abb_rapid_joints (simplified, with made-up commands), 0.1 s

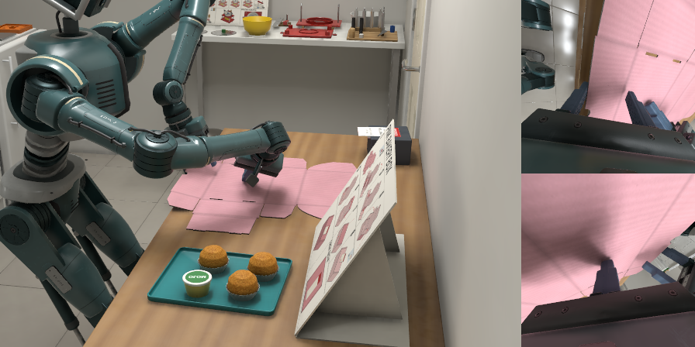R joints 74 23 -81 69 -61 82 -58, 471 -20 18, -41 56 -72, -91 -26 32, 0. L joints 128 0 -129 129 -102 50 36, 338 25 24, 37 0 -93, 93 -2 37, 67. Torso joints 341. Base. Camera 762 -1705 723, -14 92 -38, 99 15 0
T_ROB_R: MoveAbsJ [74.0,23.5,-80.9,69.2,-60.8,82.0,-58.2], v10, fine, tool0;
T_ROB_R: g_MoveTo 0.0;
T_ROB_L: MoveAbsJ [127.9,0.2,-129.4,129.1,-102.3,49.5,36.4], v10, fine, tool0;
T_ROB_L: g_MoveTo 66.7;
Set_torso [340.6];
Set_base [0.0,0.0,0.0];

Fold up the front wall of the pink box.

T_ROB_R: MoveAbsJ [73.6,23.2,-81.3,69.0,-61.0,81.9,-58.3], v40, fine, tool0;
T_ROB_R: g_MoveTo 0.4;
T_ROB_L: MoveAbsJ [129.7,1.6,-128.2,129.0,-99.8,49.8,33.9], v100, fine, tool0;
T_ROB_L: g_MoveTo 35.6;
Set_base [-0.1,0.0,0.0];
